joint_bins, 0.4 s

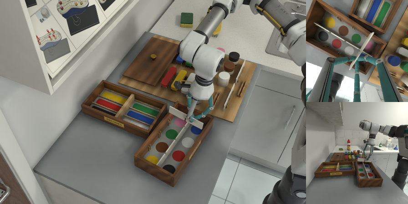R joints 109 47 -108 123 -87 79 -1, 394 -125 110, 9 -1 -100, -26 -97 -1, 0, tips 0 -9 199, 3 3 199, -5 3 198. Torso joints 409. Base. Camera 301 682 1087, 20 -64 -74, -96 -29 0

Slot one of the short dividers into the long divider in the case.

122 128 124 129 121 121 130 18 128 128 128 128 128 128 128 128 128 131 128 128 128
